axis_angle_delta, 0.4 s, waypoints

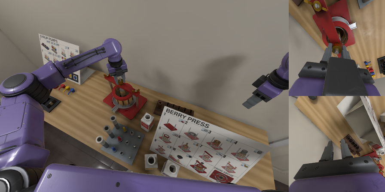R 420 -400 321, 0 0 -100, -65 76 0, 26. L 578 195 221, -1 0 -100, -49 87 0, 31. Base. Head 6 54. Camera 123 8 724, 58 6 -81, 10 -100 0

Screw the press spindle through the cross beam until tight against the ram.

right position: -0.1 -0.1 0.1; rotation: 0.00 -0.12 0.99 0.3
left position: -0.1 -0.2 0.1; rotation: -0.01 0.00 -1.00 37.6; gripper: 4.6
base: 0.0 0.0 0.0
head: -0.3 -0.3
